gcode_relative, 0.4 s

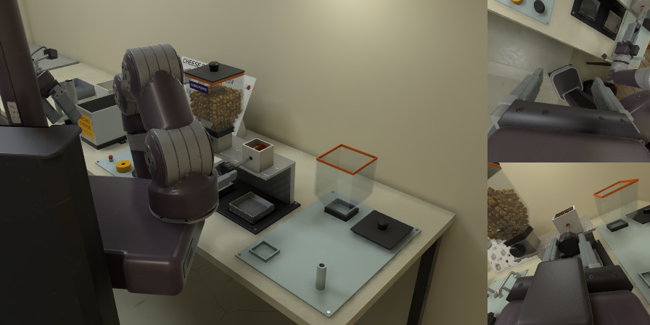R 405 -210 178, 78 -62 0, -60 -76 -25, 39. L 368 191 338, 17 -40 -90, -49 -83 27, 94. Base. Camera -637 -394 792, 87 11 -49, 12 -99 -2

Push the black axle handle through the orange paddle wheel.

T1 G91 G1 X8.8 Y-8.3 Z-1.2 A0.0 B0.4 C-0.6 S29.0
